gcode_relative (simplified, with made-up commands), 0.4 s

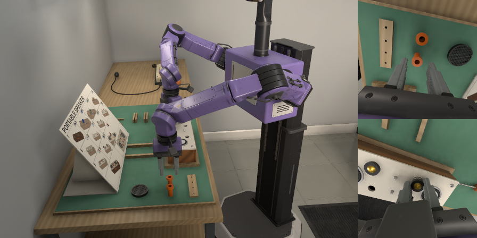R 452 -45 118, 0 0 -100, 18 -98 0, 27. L 579 235 80, 0 0 -100, 94 -34 0, 40. Base. Camera 871 1084 732, -33 -83 -45, -92 39 -4

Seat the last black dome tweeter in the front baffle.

T1 G91 G1 X0.2 Y0.1 Z-9.2 A0.0 B0.0 C0.0 S20.7
